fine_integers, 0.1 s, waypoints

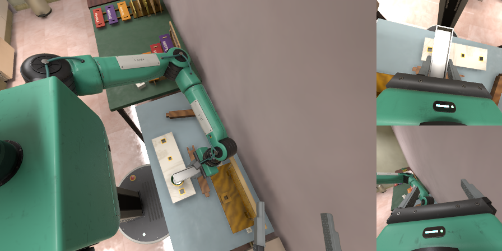R 508 -234 591, 47 88 -7, 88 -48 1, 110. L 366 -26 199, -60 -4 -80, -6 100 0, 40. Camera 339 -165 984, 9 41 -91, 95 -32 -5
50786,-23404,59097,-16267,-9790,-15237,11000,36570,-2553,19851,803,-24920,229,4047

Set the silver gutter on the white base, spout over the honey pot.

50755,-23390,59111,-16268,-9805,-15245,11000,34947,-978,19846,-1278,-24895,-489,3049
